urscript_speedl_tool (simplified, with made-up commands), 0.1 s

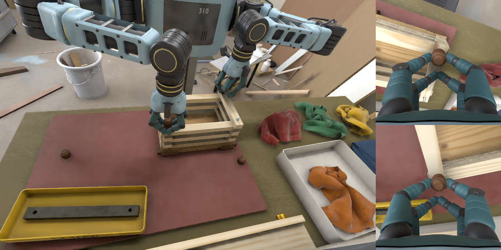R -11 392 323, 0 100 0, 100 0 -1, 18, tips 18 -17 131, 19 18 131, -19 5 127, -19 -7 127. L 193 392 507, 0 100 0, 88 0 47, 19, tips 19 18 131, 19 -17 131, -19 -7 127, -19 5 127. Base. Camera 551, 9 76 65, 99 -12 0

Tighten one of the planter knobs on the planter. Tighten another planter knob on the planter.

right: speedl(in_tool([0.000, 0.000, 0.000, -0.01, 0.00, 0.04]), a=5)
right: rq_move(247)
right: set_thumb([0.000, 0.000, 0.000])
right: set_index([0.000, 0.000, 0.000])
right: set_middle([0.000, 0.000, 0.000])
right: set_ring([0.000, 0.000, 0.000])
left: speedl(in_tool([-0.003, -0.001, 0.000, 0.00, 0.00, 0.00]), a=5)
left: rq_move(245)
left: set_thumb([0.000, 0.000, 0.000])
left: set_index([-0.010, 0.013, -0.010])
left: set_middle([0.000, 0.000, 0.000])
left: set_ring([0.000, 0.000, 0.000])
set_base([0.000, 0.000, 0.00])
